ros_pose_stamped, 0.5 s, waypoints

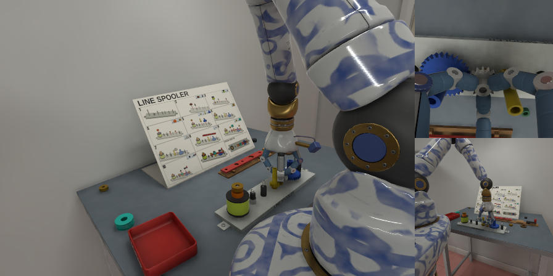R 219 -318 836, 0 -2 -100, 78 63 -1, 13, tips 0 -15 132, 12 6 131, -12 6 132. Base. Camera 131 288 1185, 43 -83 -35, -90 -43 -8
pose: {position: {x: 0.2191, y: -0.3179, z: 0.8362}, orientation: {x: 0.432, y: 0.902, z: -0.008, w: 0.003}}
gripper: {position: 0.0126}
thumb: {thumb_x: 0.0000, thumb_y: -0.0154, thumb_z: 0.1316}
index: {index_x: 0.0125, index_y: 0.0062, index_z: 0.1314}
middle: {middle_x: -0.0120, middle_y: 0.0064, middle_z: 0.1316}
base: {forward: 0.0000, left: 0.0000, turn_left: 0.000}

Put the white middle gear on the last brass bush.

pose: {position: {x: 0.2195, y: -0.3182, z: 0.8298}, orientation: {x: 0.432, y: 0.902, z: -0.008, w: 0.003}}
gripper: {position: 0.0000}
thumb: {thumb_x: 0.0000, thumb_y: -0.0099, thumb_z: 0.1287}
index: {index_x: 0.0052, index_y: 0.0017, index_z: 0.1264}
middle: {middle_x: -0.0048, middle_y: 0.0010, middle_z: 0.1267}
